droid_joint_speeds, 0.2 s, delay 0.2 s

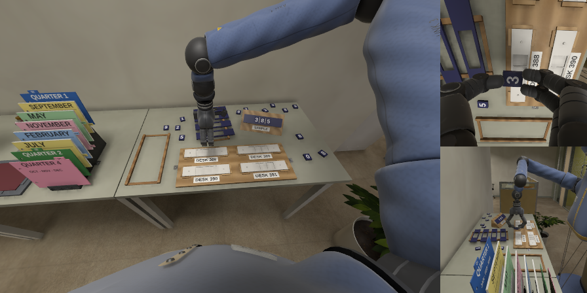R joints 112 15 -109 116 -69 14 7, 610 61 98, -1 0 -100, -100 -5 1, 29, tips 0 -28 159, 15 23 161, -15 23 160. Torso joints 574. Base. Head 1 50. Camera 134 -2 606, 64 1 -76, 1 -100 0

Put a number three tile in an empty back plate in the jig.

[-0.14, -0.15, -0.06, -0.06, 0.02, -0.14, 0.04, 0.91, 0.000, 0.000, 0.000, 0.000, 0.000, 0.000, 0.000, 0.000, 0.000, 0.000, 0.000, 0.000, 0.00, 0.00, 0.00]
